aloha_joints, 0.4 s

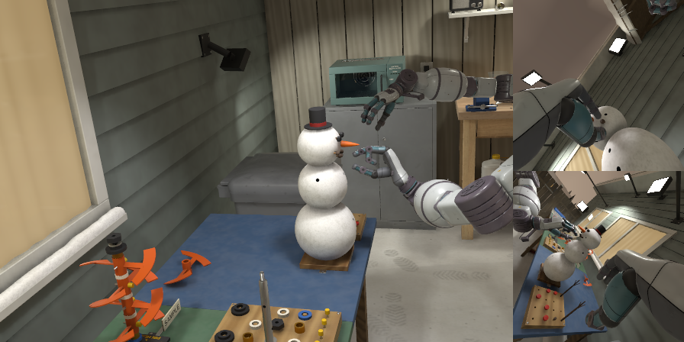R joints 51 67 -30 100 116 -45 -63, 718 -343 356, 46 32 -83, 33 80 49, 78, tips 21 9 153, 30 107 154, 6 107 154. L joints 73 40 -96 107 -77 -86 91, 728 87 337, 97 19 12, 5 35 -94, 9, tips 21 -37 153, 24 -79 155, 8 -54 93. Torso joints 535. Base. Camera 484 1828 914, 31 -90 -32, -95 -30 -10
[1.271, 0.704, -1.671, 1.869, -1.350, -1.494, 1.582, 0.08, 0.021, -0.037, 0.153, 0.024, -0.079, 0.155, 0.008, -0.054, 0.093, 0.882, 1.164, -0.523, 1.746, 2.033, -0.784, -1.100, 0.66, 0.021, 0.009, 0.153, 0.030, 0.107, 0.154, 0.006, 0.107, 0.154, 0.535, 0.000, 0.000, 0.000]

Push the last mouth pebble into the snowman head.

[1.266, 0.629, -1.665, 1.937, -1.070, -1.373, 1.415, 0.07, 0.021, -0.038, 0.153, 0.023, -0.079, 0.155, 0.008, -0.054, 0.092, 0.880, 1.165, -0.523, 1.747, 2.032, -0.782, -1.100, 0.66, 0.021, 0.008, 0.153, 0.030, 0.107, 0.154, 0.006, 0.106, 0.154, 0.535, 0.000, 0.000, 0.000]
